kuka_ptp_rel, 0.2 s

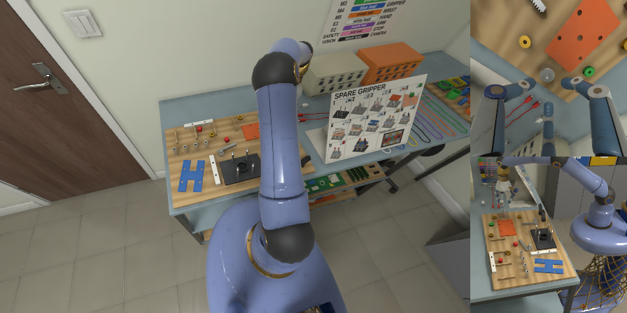R joints 4 49 -38 76 30 66 -55, 560 -246 120, 0 0 -100, 99 17 0, 47, tips 0 -32 146, 27 16 146, -27 16 146. Torso joints 517. Base. Head -15 57. Camera 7 132 728, 52 -14 -84, -27 -96 0

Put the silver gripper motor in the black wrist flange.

PTP_REL {A1 0.31, A2 1.02, A3 0.85, A4 1.52, A5 0.58, A6 -2.50, A7 -0.71}
GRIP(47.7)
